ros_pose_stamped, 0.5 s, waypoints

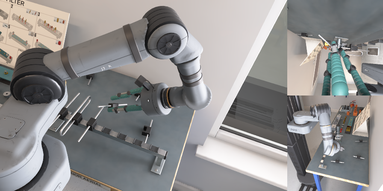R 435 -62 965, 0 83 -56, -60 -45 -66, 37. Base. Camera -102 -303 1586, 70 19 -69, 37 -92 11
pose: {position: {x: 0.4355, y: -0.0622, z: 0.9647}, orientation: {x: -0.839, y: 0.278, z: 0.148, w: 0.444}}
gripper: {position: 0.0372}
base: {forward: 0.0000, left: 0.0000, turn_left: 0.000}

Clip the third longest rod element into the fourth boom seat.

pose: {position: {x: 0.3729, y: -0.0768, z: 0.9779}, orientation: {x: -0.836, y: 0.010, z: 0.018, w: 0.548}}
gripper: {position: 0.0000}
base: {forward: 0.0000, left: 0.0004, turn_left: 0.000}
